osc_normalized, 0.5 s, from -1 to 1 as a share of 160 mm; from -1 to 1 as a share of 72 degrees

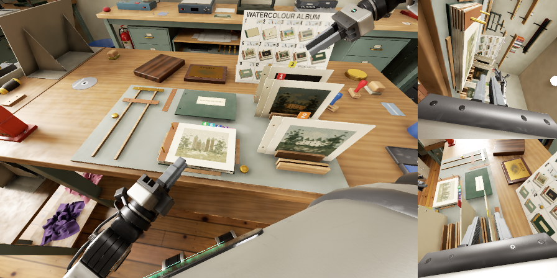R 486 -511 241, 32 62 -71, 89 -46 0, 33. L 307 -22 96, 60 -80 3, 3 6 100, 10. Base. Head -20 52. Camera 110 -26 434, 58 -21 -79, -34 -94 0

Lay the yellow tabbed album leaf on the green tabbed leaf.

[-0.058, -0.111, -0.086, 0.004, 0.000, -0.003, 0.41, 0.000, 0.000, 0.000, 0.000, 0.000, 0.000, 0.82, 0.000, 0.000, 0.000, 0.000, 0.000]
